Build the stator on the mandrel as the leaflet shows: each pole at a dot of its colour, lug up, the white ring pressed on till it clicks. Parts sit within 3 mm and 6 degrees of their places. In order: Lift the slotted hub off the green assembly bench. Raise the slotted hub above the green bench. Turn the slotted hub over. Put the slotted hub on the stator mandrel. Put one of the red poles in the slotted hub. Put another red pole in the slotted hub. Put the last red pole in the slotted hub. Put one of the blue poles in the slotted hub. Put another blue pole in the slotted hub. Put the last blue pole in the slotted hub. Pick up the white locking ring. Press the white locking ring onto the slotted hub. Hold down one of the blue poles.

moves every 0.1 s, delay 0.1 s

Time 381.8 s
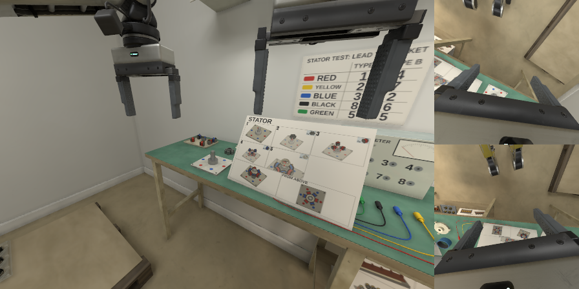C520 R528507294500600500404500527110e571473240 L463514329500600500404500527110e418483278 E516520

hold
R500498500 L500499500
R500494500e500494500 L500495500e500494500
R500489500e500488500 L500489500e500488500
R500484500e501483500 L500484500e500483500
R500480500e500481500 L500479500e500480500
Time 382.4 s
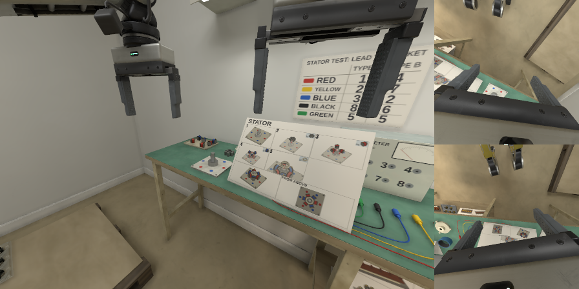C520 R528507294500600500404500526110e571473240 L463513329500600500404500527110e418483278 E516520

R500475500e499479500 L500475500e502479500
R500475500e498479501 L500475500e502479500
R500478500e499480500 L500478500e501479500
R500480500e500480500 L500480500e500480500
R500480500e500480500 L500480500e500480500
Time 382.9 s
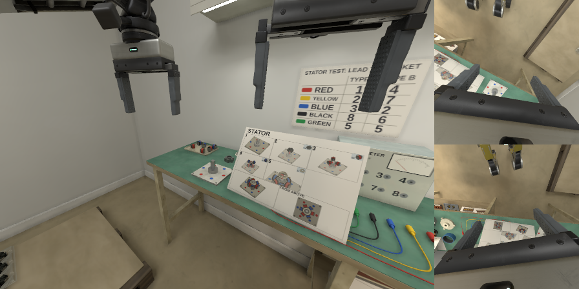C520 R528505294500600500404500527110e570473240 L463512329500600500404500527110e419482278 E516520

R500481500e500480500 L500481500e499480500
R500480500e500480500 L500480500e500480500
R500481500e501480500 L500481500e499480500
R500480500e500480500 L500480500e500480500
R500480500e500480500 L500480500e500480500
